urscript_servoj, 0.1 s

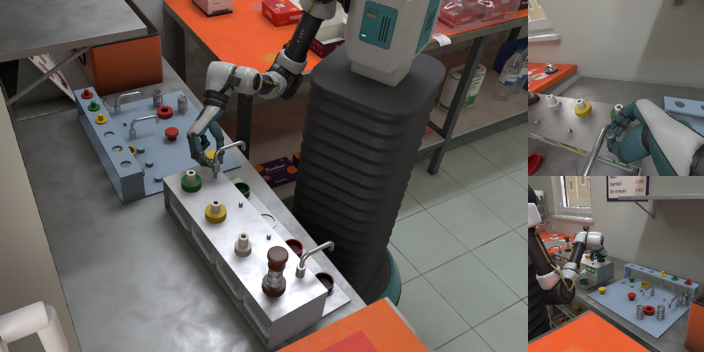R joints 2 15 123 25 -72 49, 482 -204 961, 24 62 -75, 92 -40 -3, 11, tips 14 33 124, 23 61 125, 6 58 125, -10 43 56, -22 41 51. Torso joints 395. Base. Camera 1298 416 1834, -65 -37 -67, -55 83 7
servoj([0.0410, 0.2553, 2.1411, 0.4367, -1.2557, 0.8563])
rq_move(225)
set_thumb([0.014, 0.033, 0.124])
set_index([0.023, 0.061, 0.125])
set_middle([0.006, 0.058, 0.125])
set_ring([-0.010, 0.043, 0.056])
set_little([-0.022, 0.041, 0.051])
set_torso([0.395])
set_base([0.000, 0.000, 0.0000])

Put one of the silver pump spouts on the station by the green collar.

servoj([0.0393, 0.2544, 2.1265, 0.4449, -1.2330, 0.8109])
rq_move(255)
set_thumb([0.018, 0.047, 0.119])
set_index([0.021, 0.051, 0.121])
set_middle([0.006, 0.054, 0.123])
set_ring([-0.011, 0.042, 0.056])
set_little([-0.021, 0.041, 0.052])
